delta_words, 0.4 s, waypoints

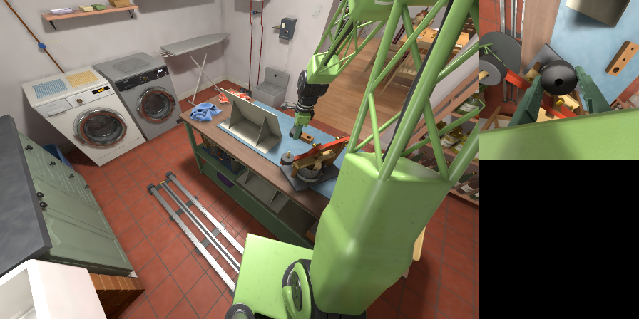R 267 516 580, 2 100 1, 17 -2 98, 55. Base. Camera 766, 0 78 63, 100 0 0

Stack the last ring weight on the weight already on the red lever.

R left 57 up 38 near 131 ccw 1 close 9 B500500500
